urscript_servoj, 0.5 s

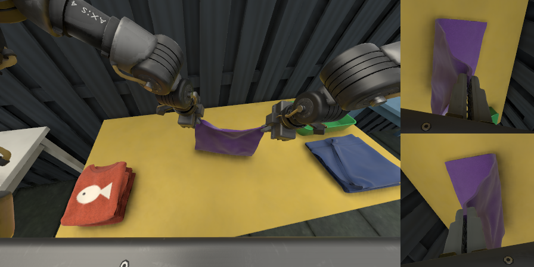R joints 130 40 -122 143 -62 -15 105, 464 -243 1050, 49 9 -87, -87 15 -47, 3. L joints 129 5 -123 119 -42 -7 99, 509 10 1051, 43 -25 -87, 87 -15 47, 4. Torso joints 727. Base. Camera 128 0 1419, 65 0 -76, 0 -100 0
servoj([2.2684, 0.6936, -2.1264, 2.4922, -1.0861, -0.2606, 1.8388]) # right
rq_move(249) # right
servoj([2.2594, 0.0884, -2.1486, 2.0790, -0.7318, -0.1305, 1.7259]) # left
rq_move(246) # left
set_torso([0.727])
set_base([0.000, 0.000, 0.0000])

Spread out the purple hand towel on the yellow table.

servoj([2.2666, 0.6923, -2.1255, 2.4873, -1.0863, -0.2627, 1.8373]) # right
rq_move(255) # right
servoj([2.2601, 0.0917, -2.1490, 2.0790, -0.7320, -0.1313, 1.7208]) # left
rq_move(255) # left
set_base([-0.001, 0.000, -0.0001])
